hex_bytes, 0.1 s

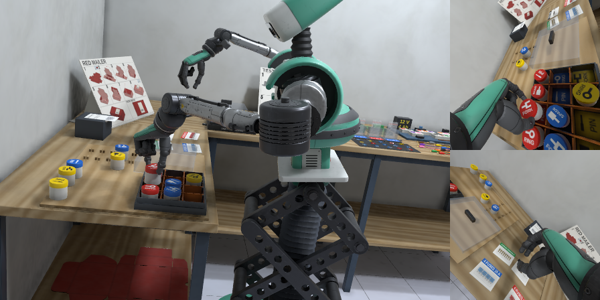R -97 254 1674, -1 100 0, -94 -1 -33, 16, tips 15 31 124, 24 62 125, 6 62 125, -10 40 66, -22 39 59. L -142 401 1133, 0 100 0, 65 0 -76, 26, tips 14 -18 124, 15 -73 126, 6 -45 62, -10 -43 56, -22 -42 51. Camera 1298, 4 28 96, 99 -13 0

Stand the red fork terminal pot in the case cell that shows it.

800800800800800800D4C8008008008008008008008008008008008008008008008017FD867800800800E47800800800800800800800800800800800800800800800
